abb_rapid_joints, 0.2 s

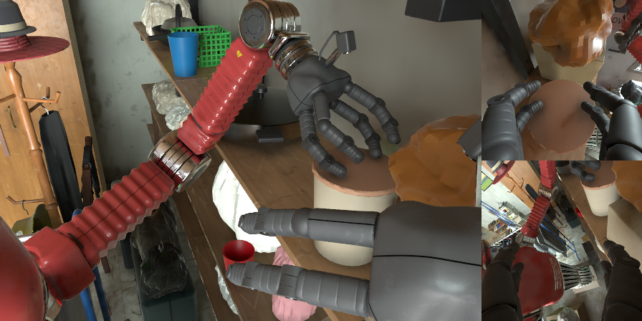R joints 107 33 -41 91 -49 97 -66, 338 -71 1744, -10 75 -65, 87 -25 -42, 126, tips 18 -74 147, 18 74 147, -18 74 147, -18 -74 147. L joints 101 35 -40 81 -73 93 -100, 511 124 1725, 28 -77 -58, -94 -34 0, 66, tips 18 41 147, 18 -41 147, -18 -40 147, -18 41 147. Torso joints 740. Camera 199 -243 1961, 30 82 -49, 94 -34 0
T_ROB_R: MoveAbsJ [107.3,32.5,-40.8,91.3,-48.9,97.0,-65.8], vmax, fine, tool0;
T_ROB_R: g_MoveTo 126.1;
T_ROB_R: Set_thumb [18.4,-73.8,146.7];
T_ROB_R: Set_index [18.4,73.6,146.7];
T_ROB_R: Set_middle [-18.4,73.6,146.7];
T_ROB_R: Set_ring [-18.4,-73.6,146.7];
T_ROB_L: MoveAbsJ [100.9,34.8,-40.3,81.1,-72.6,93.2,-100.0], vmax, fine, tool0;
T_ROB_L: g_MoveTo 65.8;
T_ROB_L: Set_thumb [18.4,41.0,146.7];
T_ROB_L: Set_index [18.4,-40.9,146.5];
T_ROB_L: Set_middle [-18.4,-40.2,147.0];
T_ROB_L: Set_ring [-18.4,41.2,146.8];
Set_torso [740.1];

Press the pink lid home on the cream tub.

T_ROB_R: MoveAbsJ [107.3,32.5,-40.9,91.1,-48.9,97.1,-65.9], vmax, fine, tool0;
T_ROB_L: MoveAbsJ [100.9,34.6,-40.7,81.1,-72.9,93.3,-99.9], vmax, fine, tool0;
T_ROB_L: g_MoveTo 66.4;
T_ROB_L: Set_index [18.4,-40.8,146.6];
T_ROB_L: Set_middle [-18.4,-41.3,147.7];
T_ROB_L: Set_ring [-18.4,41.0,147.0];
